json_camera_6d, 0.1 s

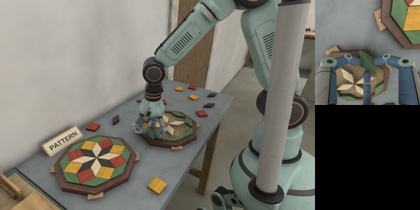R -24 105 776, -5 87 49, -74 -35 57, 32, tips 0 -25 132, 22 12 133, -20 11 132. Base. Camera 525, 3 -87 -49
{"arm": {"position": [-0.024, 0.105, 0.776], "rotation": [-0.667, 0.335, -0.665, -0.744, -0.355, 0.567], "gripper": 0.032, "thumb": [0.000, -0.025, 0.132], "index": [0.022, 0.012, 0.133], "middle": [-0.020, 0.011, 0.132]}, "base": [0.000, 0.000, 0.000]}

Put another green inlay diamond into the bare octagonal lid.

{"arm": {"position": [-0.041, 0.084, 0.822], "rotation": [-0.711, 0.320, -0.626, -0.701, -0.379, 0.604], "gripper": 0.018, "thumb": [0.000, -0.023, 0.132], "index": [0.016, 0.008, 0.129], "middle": [-0.016, 0.010, 0.131]}, "base": [0.000, 0.000, 0.000]}
